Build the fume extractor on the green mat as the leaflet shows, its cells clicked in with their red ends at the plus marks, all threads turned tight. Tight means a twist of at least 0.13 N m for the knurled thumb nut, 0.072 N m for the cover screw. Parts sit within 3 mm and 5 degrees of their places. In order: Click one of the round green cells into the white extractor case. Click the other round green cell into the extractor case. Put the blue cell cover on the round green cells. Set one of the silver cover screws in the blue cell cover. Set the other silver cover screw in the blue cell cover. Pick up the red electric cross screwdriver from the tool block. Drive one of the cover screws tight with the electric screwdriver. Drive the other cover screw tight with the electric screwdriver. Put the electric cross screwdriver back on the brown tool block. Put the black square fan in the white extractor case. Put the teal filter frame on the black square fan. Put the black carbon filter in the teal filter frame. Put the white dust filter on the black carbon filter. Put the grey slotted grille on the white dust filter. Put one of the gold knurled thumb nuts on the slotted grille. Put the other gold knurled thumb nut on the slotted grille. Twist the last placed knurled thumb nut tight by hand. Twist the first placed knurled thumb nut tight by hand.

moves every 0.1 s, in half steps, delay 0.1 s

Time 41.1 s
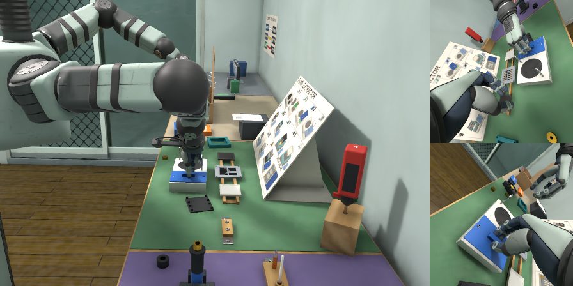C521 R485614478499600501505499600011t512528605i520551606m505552605r492536547e487533391 L488594527500600500432500573020t512477605i520445606m505444605r491466556e411513559

Rt501491500i500506500m500505501r500498505
Rt501492500i500502500m500501501r500498506
R498492498r500499505
R498478498
R498468500t500501500
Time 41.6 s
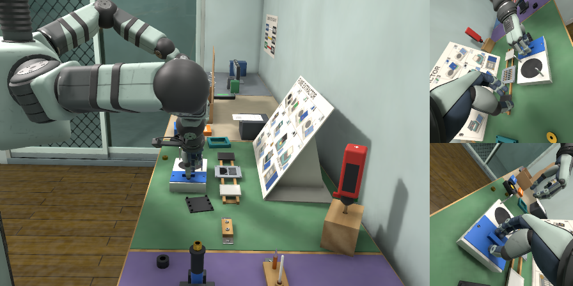C521 R485613477499600500505500600026t513519604i520557606m505557606r492533554e486532390 L488594527500600500432500573020t512477605i520445606m505444605r491466556e410513559

R496466500t500503500
R496474500t500504500
hold
hold
hold
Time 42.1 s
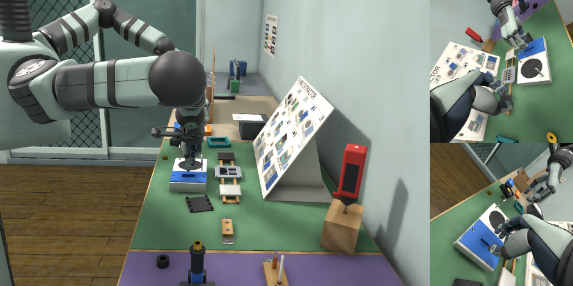C521 R485607477499600501505500600022t513522604i520557606m505557606r492534555e485530389 L488594527500600500432500573020t512477605i520445606m505444605r491466556e410513559

Rt499499500i499501500m500499499
Rt499492502i498509502m500492494
Rt499481502i497521502m499484481
Rt500473500i496527499m500483469
Rt501476497i495522496m501490468
Rt501484497i496512496m501496477
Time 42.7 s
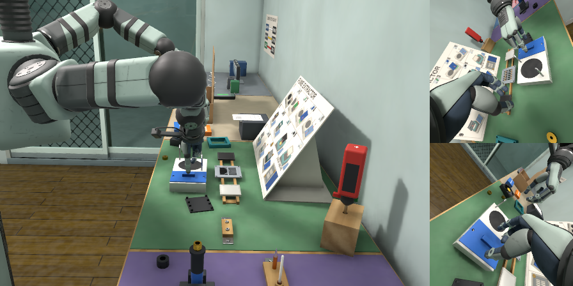C521 R485608477499600500505500600047t512501606i517581607m505539580r492534555e485530389 L488594527500600500432500573020t512477605i520445606m505444605r491466556e410513559

Ri497505498m500498491
Rm500499495
hold
R505500487t500503501i500496501
R518506466t500507501i500492499
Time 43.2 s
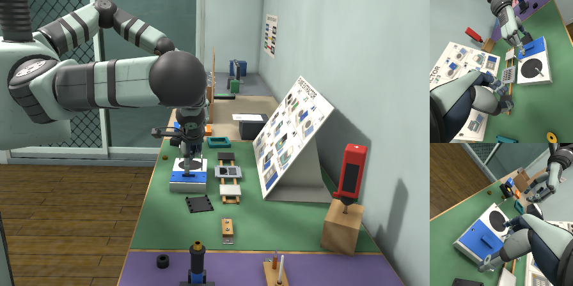C521 R485608477499600500505500600060t513489603i513588604m505537563r492534555e485530388 L488594527500600500432500573020t512477605i520445606m505444605r491466556e410513559

R531510440500498500500t500509499i500489495
R541512423500496500500t500510494i500490489
R544512414500496498500t500510489i500491487
R546512412498496498500t499511488i500491491
R546512412498496500500t500510491i501491496
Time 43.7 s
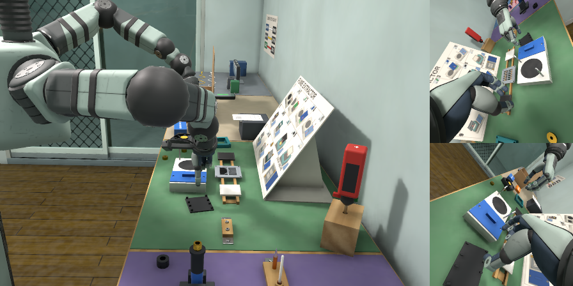C521 R495611460500600501503499600036t513505597i513570593m505537562r492534555e476536372 L488594527500600500432500573020t512477605i520445606m505444605r491466556e410513559

R546514414498496500500t500511495i501490499
R544518414500496500500t501510498i501490500
R544520414500496500500t501511500i500495500
R539520423i500496500
R531520440498498498500t500497500
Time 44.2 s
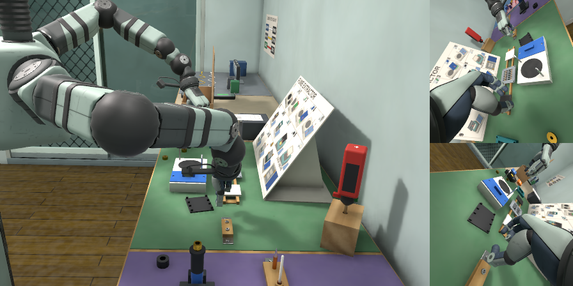C521 R508615437500600501499499600014t514521591i514558591m505536562r492534555e468542364 L488594527500600500432500573020t512477605i520445606m505444605r491466556e410513559

R520516461i500499500
Rt500497500i500499500
Rt500503500
hold
Rt501505500
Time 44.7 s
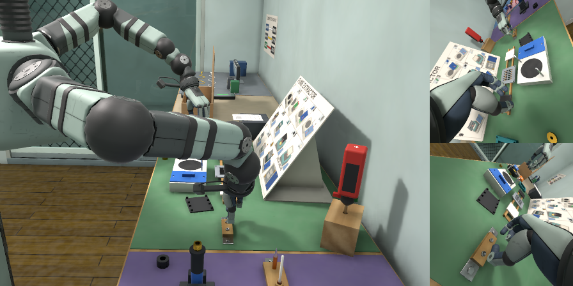C521 R511618430500600500498500600014t514520591i514556591m505536562r492534555e468542364 L488594527500600500432500573020t512477605i520445606m505444605r491466556e410513559

Rt501503499i501496499
Rt500501500i500499500
R496496500i500499500
Rt500500501i500501500
Rt500501500i500501500
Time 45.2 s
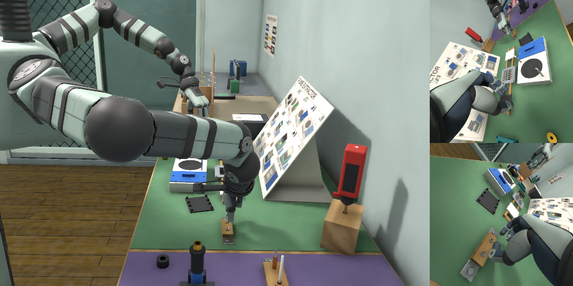C521 R511618430500600500498500600010t514523591i515555591m505536562r492534555e468542364 L488594527500600500432500573020t512477605i520445606m505444605r491466556e410513559

hold
hold
R498508500500498500500
R498518500
R498520500
R498516500
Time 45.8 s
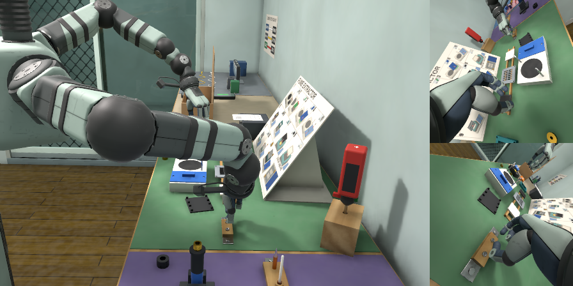C521 R511620430500600500497500600010t514524591i515555591m505536562r492534555e469542365 L488594527500600500432500573020t512477605i520445606m505444605r491466556e410513559

hold
R498500500
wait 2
Rt500503500i500497500
Rt500505500i500495500
hold
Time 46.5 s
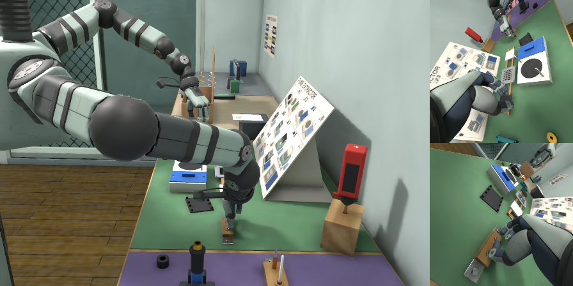C521 R511622430500600500497500600008t514525591i515554591m505536562r492534555e469542365 L488594527500600500432500573020t512477605i520445606m505444605r491466556e410513559

Ri500495500
Ri500495500
Rt500501500i501495500
Rt500502500i501495500
Rt500503500i501495500
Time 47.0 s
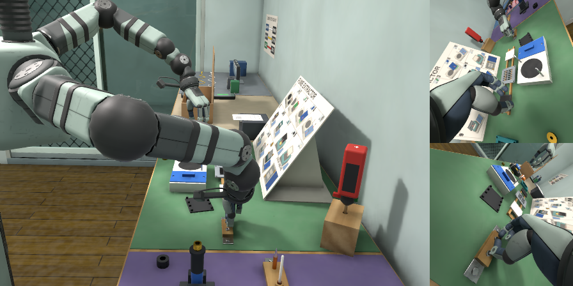C521 R511622430500600500497500600000t514529591i516547592m505536562r492534555e469542365 L488594527500600500432500573020t512477605i520445606m505444605r491466556e410513559

Rt500504500i500496500
Rt500501499i500498499
Rt501504497i501496497m500500498r500500499
Rt501505496i501495496m500500497r500500497
R498494500t501506497i501494497
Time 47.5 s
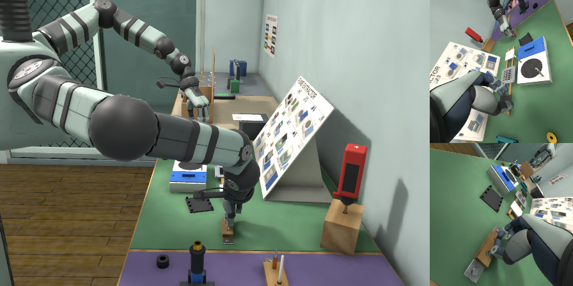C521 R511622430500600500497500600000t515529591i516545592m505536560r492534554e469542365 L488594527500600500432500573020t512477605i520445606m505444605r491466556e410513559

R496488500m500500497
R496480502r500500498
R495474507500502500500m500500497r500500498
R489472525502508502500
R480472555502518504500m500500497r500500498
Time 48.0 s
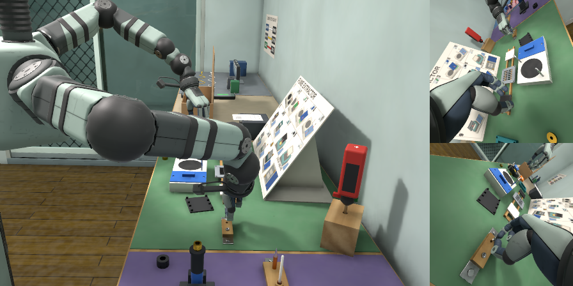C521 R511617432500600500500500600000t515529591i516545593m505536556r492534550e468542364 L488594527500600500432500573020t512477605i520445606m505444605r491466556e410513559

R473474580504526504500
R469478594504530504500
R465484599506532503500m500501498r500501498e530488531
R466488601506534503500e540488546
R466492601506534501500
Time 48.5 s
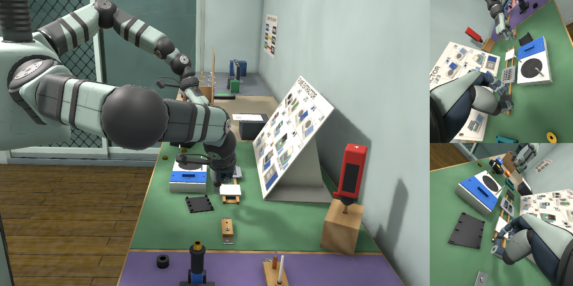C521 R503613456497600505527496596000t515529591i516545593m505537553r492534548e475539370 L488594527500600500432500573020t512477605i520445606m505444605r491466556e410513559

R466494601506534501500
R468498590506530501500i501494496r500501499
R475500575506524501500
R482502548504516502500
R490500521
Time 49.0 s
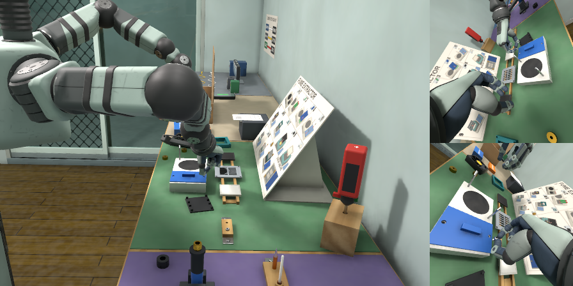C521 R497613477497599510549493587000t515529591i516545593m505537553r492536547e485534388 L488595527500600500432500573020t512477605i520445606m505444605r491466556e411512559

hold
R498498498502500498500
hold
R498498500
R498498500498500502500
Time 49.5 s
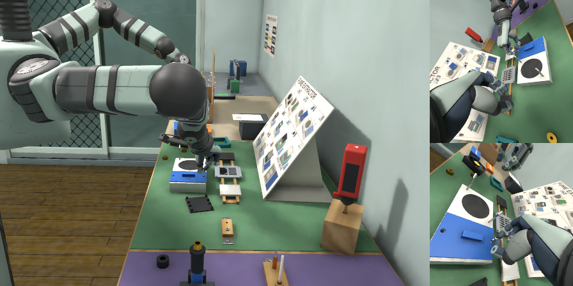C521 R496613478498599511549492587000t515529591i516545593m505537553r492536547e486534388 L488594527500600500432500573020t512477605i520445606m505444605r491466556e411512559

R500500500
R500502500498500504500
R498502500497500506500
R498502500497500506500
R500502500498500504500
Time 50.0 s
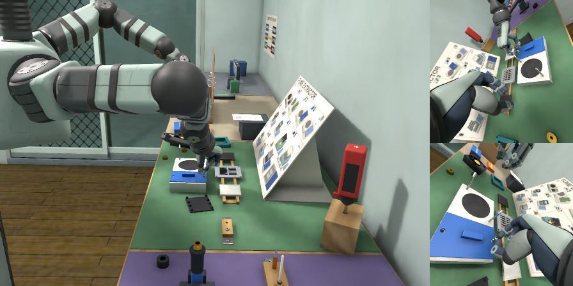C521 R497614478493599508550496587000t515529591i516545592m505537553r492536547e486533389 L488594527500600500432500573020t512477605i520445606m505444605r491466556e411512559

R498502498498500504500
R498502498498500504500
R498500500498500504500
R498500500
hold
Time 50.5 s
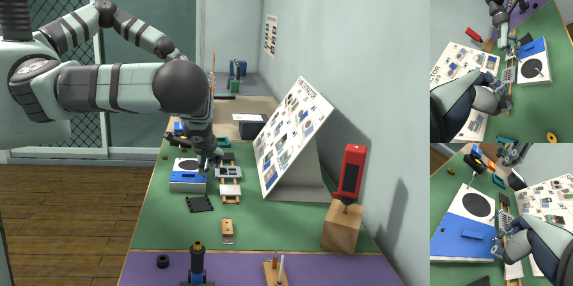C521 R497614477490599507550499587000t515529591i516545592m505537553r492536547e486533390 L488594527500600500432500573020t512477605i520445606m505444605r491466556e411512559

hold
R498502500
R498504500
R498506500
R498504500500502500500
R498502500
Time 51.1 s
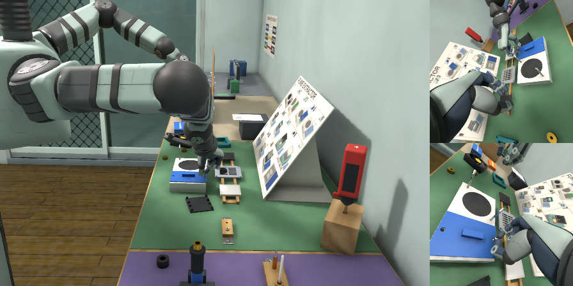C521 R497616477490599507550499587000t515529591i516545592m505537553r492536547e487534390 L488594527500600500432500573020t512477605i520445606m505444605r491466556e411512559

hold
hold
R496500500
Rt500504499r500501500
Rt500504499
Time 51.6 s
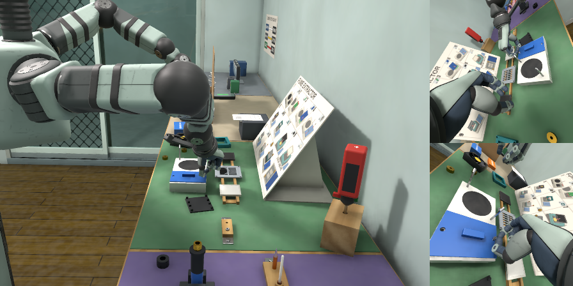C521 R497616477490599507551499586000t515533589i516542590m505537553r492536547e487534390 L488594527500600500432500573020t512477605i520445606m505444605r491466556e411512559

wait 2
Rt500502499i500498499r500500501
Rt500497500i499504501m500499503r500499504
Rt500492502i499511501m500499506r500497506
Rt500491501i498512501r500498506
Rr500499505
Rm500500502
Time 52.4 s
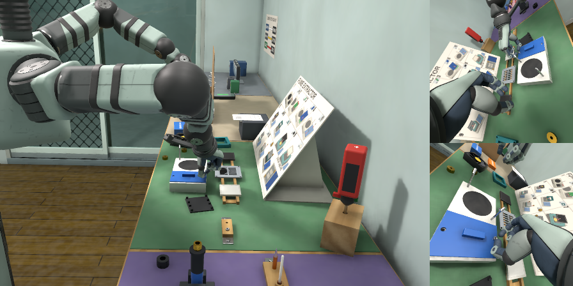C521 R497616477490599507551499586006t515526591i515553592m505536558r492534553e487534390 L488594527500600500432500573020t512477605i520445606m505444605r491466556e411512559

Rm500500504r500500502
Ri500501500
Rm500500502
hold
R498490498
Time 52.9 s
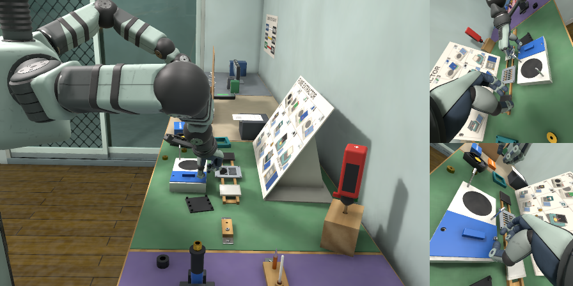C521 R497616477490599507551499586010t515524591i514556592m505536562r492534555e487534390 L488594527500600500432500573020t512477605i520445606m505444605r491466556e411512559

R498476496500498500500
R504470479498494498500
R511478452498486496500
R516490428498480496500
R522498409497474494500e455526423
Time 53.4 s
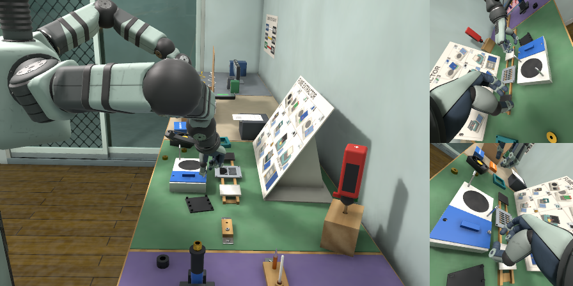C521 R499611468491599505543499590010t515524591i514556592m505536562r492534555e482533381 L488594527500600500432500573020t512477605i520445606m505444605r491466556e411512559

R525502402497472494500
R525506402495472495500
R523508405495472495500
R521510405497472494500
R523514405497472494500
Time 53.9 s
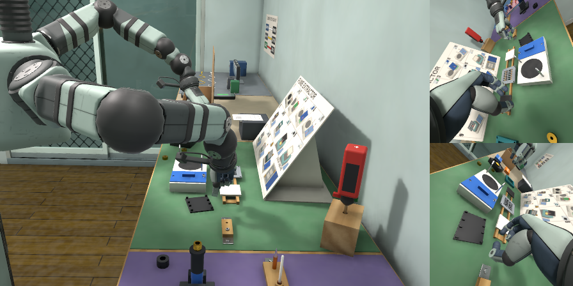C521 R506613443495600501518500598010t515524591i514556592m505536562r492534555e469541365 L488594527500600500432500573020t512477605i520445606m505444605r491466556e410513559

R523516405497472492500
R520518413497474494500
R516518432499480494500
R509512457500486496500
R502504480498494498500
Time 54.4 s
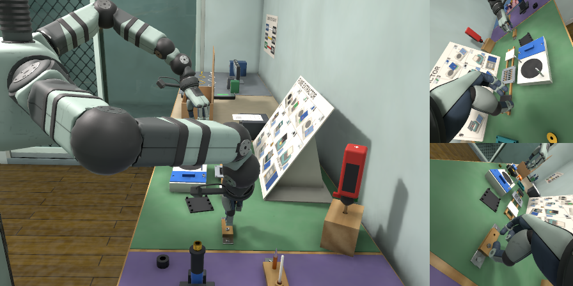C521 R511618423500600501498499600010t515524591i514556592m505536562r492534555e464545361 L488594527500600500432500573020t512477605i520445606m505444605r491466556e410513559

R498500496
hold
hold
R498508500
R498518502
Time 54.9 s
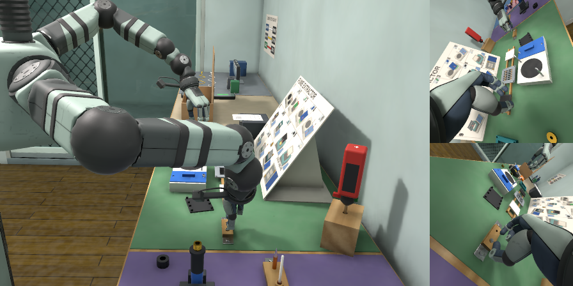C521 R511619422500600500498500600010t515524591i514556592m505536562r492534555e465545361 L488594527500600500432500573020t512477605i520445606m505444605r491466556e410513559

R498520502
R498514502
hold
hold
hold
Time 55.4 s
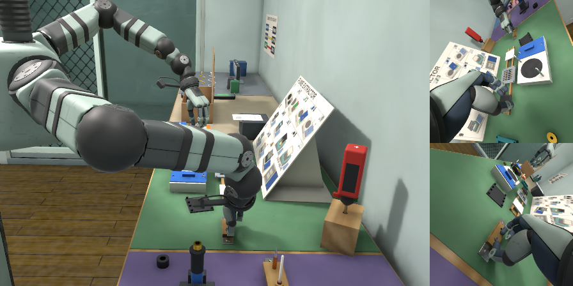C521 R511622423500600500498500600010t515524591i514556592m505536562r492534555e466545362 L488594527500600500432500573020t512477605i520445606m505444605r491466556e410513559

Rt500504500i500496500
Rt500505500i501495500
Ri501495500
Ri501495500
Ri500495500
Rt500501500i500495500
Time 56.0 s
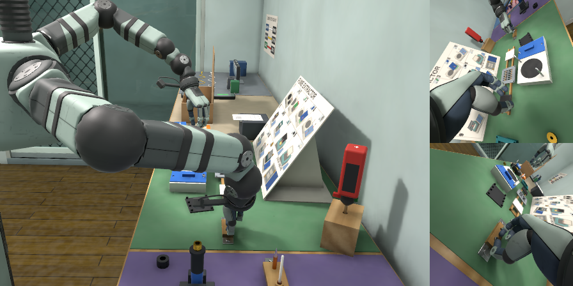C521 R511622423500600500498500600002t515528591i516549592m505536562r492534555e466545362 L488594527500600500432500573020t512477605i520445606m505444605r491466556e410513559

Rt500503500i501495500
Rt500504500i501495499
Rt500500499i500499499
Rt500503498i500497498m500500499r500500499
Rt501504497i501496497m500500497r500500497
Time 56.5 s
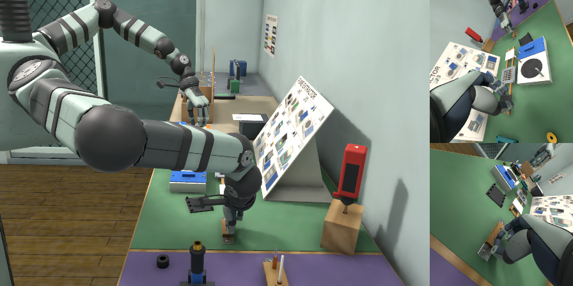C521 R511622423500600500498500600000t514529591i516545592m505536562r492534555e466545362 L488594527500600500432500573020t512477605i520445606m505444605r491466556e410513559

Rt501506497i501495497
R498494500m500500497
R498488500m500500497r500500498
R495480505r500500498
R491474509
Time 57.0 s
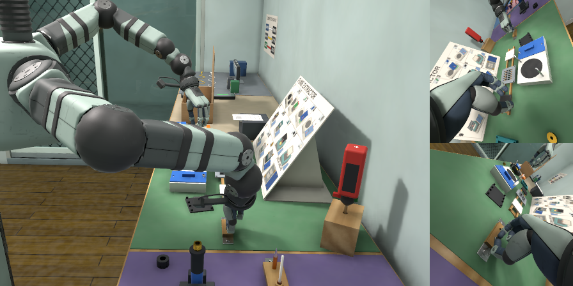C521 R512621423500600500498500600000t515529591i516545592m505536557r492534552e465545361 L488594527500600500432500573020t512477605i520445606m505444605r491466556e410513559

R479472529500500502500m500500497r500500498
R460474557502500504500
R445478581502500504500
R438482592502500504500m500501498r500501498
R437488594502502504500
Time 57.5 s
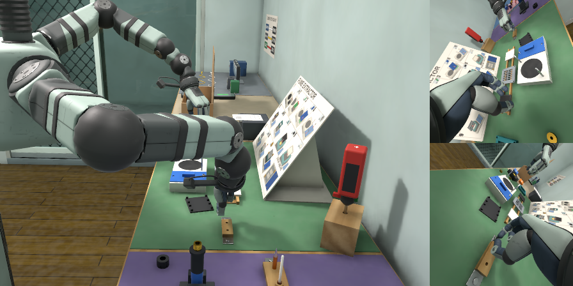C521 R503615436498600501498499600000t515529591i516545592m505536554r492534550e467543363 L488594527500600500432500573020t512477605i520445606m505444605r491466556e410513559

R436492592502502504500
R436492592503500506500
R437494594504500504500m500501500r500501499e547480555
R437496594504502504500
R437498594502502504500
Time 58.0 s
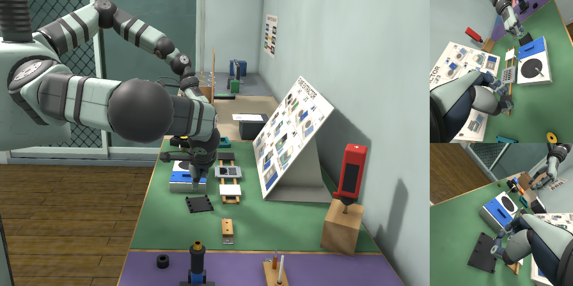C521 R487613461494600503499497600000t515529591i516545592m505538553r492536547e478536375 L488595527500600500432500573020t512477605i520445606m505444605r491466556e410513559

R444498585502500504500
R452502570502500504500
R467500548
R482500522
R494500503502500500500
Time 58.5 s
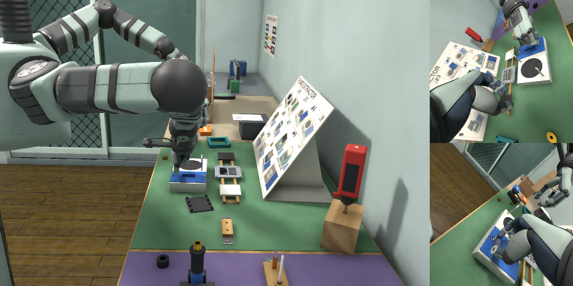C521 R475614479491600504500496600000t515529591i516545592m505538553r492536547e486533391 L488595527500600500432500573020t512477605i520445606m505444605r491466556e410513559

hold
R498498498
hold
hold
hold
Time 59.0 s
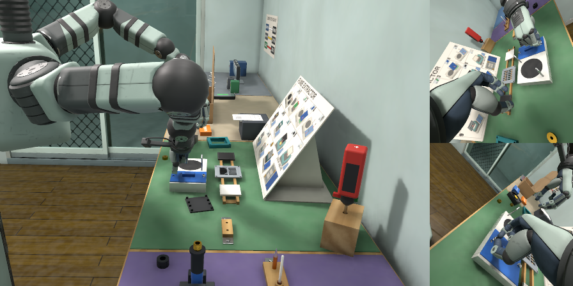C521 R475614479491599505500495600000t515529591i516545592m505538553r492536547e486533390 L488594527500600500432500573020t512477605i520445606m505444605r491466556e410513559

R498500500498500498500
R498500500498500496500
R498500500
R496500500500500496500
R496500498498500496500
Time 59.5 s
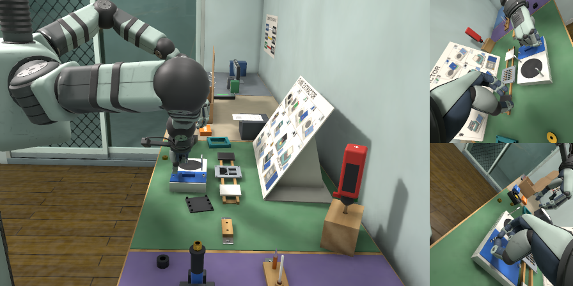C521 R475614479493600504500496600000t515529591i516545592m505538553r492536547e487533391 L488594527500600500432500573020t512477605i520445606m505444605r491466556e410513559

R498500498498500496500
R498500500
R498500500500500498500
R498500500498500496500
R498502500e504504504
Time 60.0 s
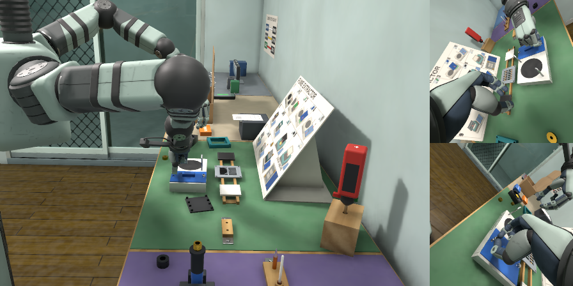C521 R475614478495600502500498600000t515529591i516545592m505538553r492536547e487532392 L488594527500600500432500573020t512477605i520445606m505444605r491466556e410513559

R496502500
R496504500500502498500
R498506500
R498506500
R498506500
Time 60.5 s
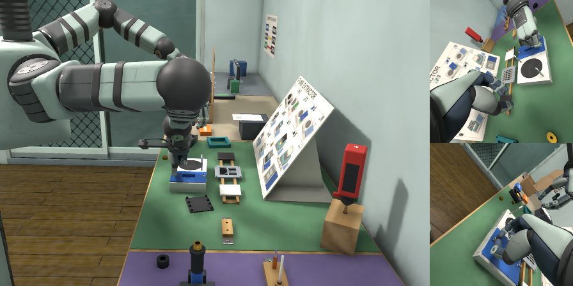C521 R475616478497600501501499600000t515529591i516545592m505538553r492536547e488533393 L488595527500600500432500573020t512477605i520445606m505444605r491466556e411513559

hold
Ri501497499
hold
Rt500503499i500497499
Ri500497499
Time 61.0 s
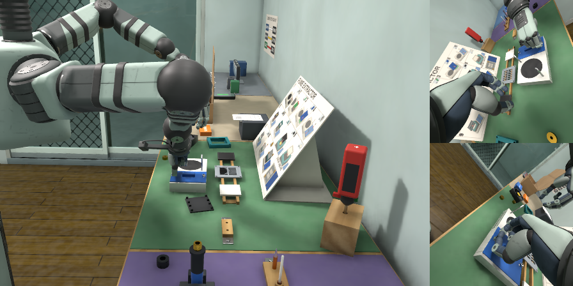C521 R475616478497600501501499600000t515533589i517542590m505538553r492536547e488534393 L488594527500600500432500573020t512477605i520445606m505444605r491466556e411512559

Rt500500499i499500500m500499502r500500502
Rt500495501i499508501m500498504r500498505
Rt499492501i498513501m500498506r500498507
Rt499492501i498513501m500500504r500499505
Rt500494501m500500502r500500504
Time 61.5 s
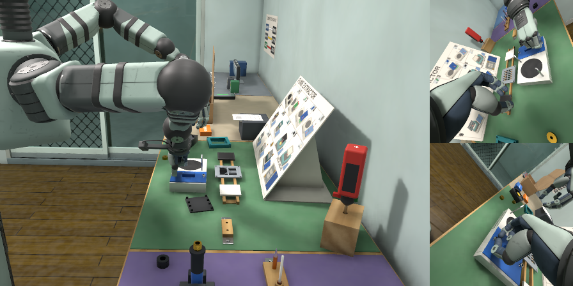C521 R475616478497600501501499600003t515527590i515551591m505536558r492534553e488534393 L488594527500600500432500573020t512477605i520445606m505444605r491466556e411512559

Ri500503500m500500504r500500502
Rt500499500m500500504
hold
hold
R498492500
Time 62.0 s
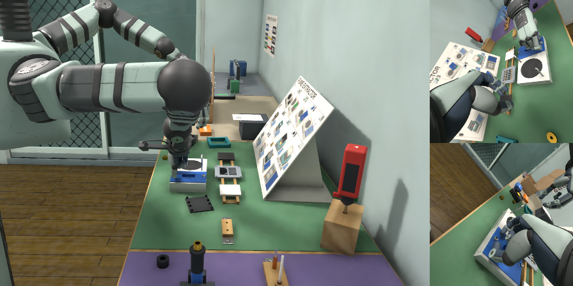C521 R475616478497600501501499600010t514523590i515556591m505536562r492534555e488534393 L488594527500600500432500573020t512477605i520445606m505444605r491466556e411512559

R500466498
R505438495500504500500
R528416483500518500500
R551404468500532500500
R571408455498544498500
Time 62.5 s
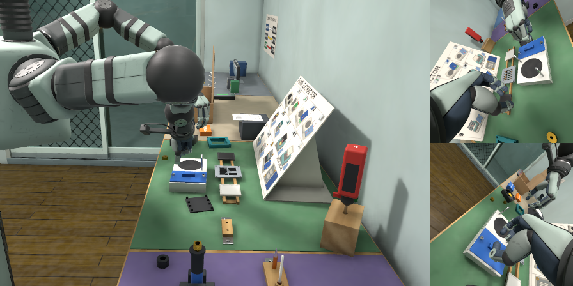C521 R481600475497600502513498599010t514523590i515556591m505536563r492534555e482526385 L488594527500600500432500573020t512477605i520445606m505444605r491466556e411512559

R583422448498550498500
R590434445498556500500
R596440442498558500500e479498472
R598446442498560498500e486496482
R600450442498560498500e493490495
